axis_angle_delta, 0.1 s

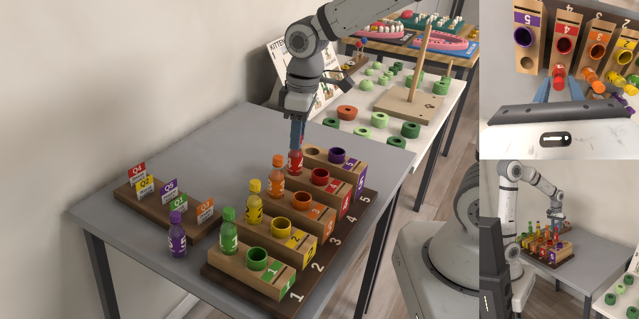R 390 -200 955, 0 -1 -100, 26 97 0, 36. Base. Camera 471 610 1417, 5 -84 -54, -100 -6 1

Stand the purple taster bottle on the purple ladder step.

position: 0.0 0.0 0.4
